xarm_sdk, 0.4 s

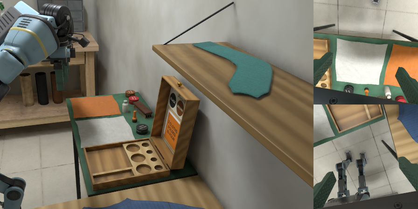R 430 -249 400, 0 0 -100, 0 -100 0, 110. L 427 54 304, 0 0 -100, 0 100 0, 110. Base. Camera 511 -1248 799, 22 87 -44, 97 -22 6
right.set_servo_cartesian([430.2, -248.6, 399.7, -179.8, -0.2, 0.0])
right.set_gripper_position(850)
left.set_servo_cartesian([427.1, 53.8, 303.6, -180.0, 0.2, -180.0])
left.set_gripper_position(850)
base.move(0.0, 0.0, 0.0)

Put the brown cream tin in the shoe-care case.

right.set_servo_cartesian([432.1, -248.7, 399.0, -179.8, -0.1, 0.0])
left.set_servo_cartesian([428.8, 53.7, 302.9, -180.0, 0.1, -180.0])
base.move(66.5, 0.7, -4.8)
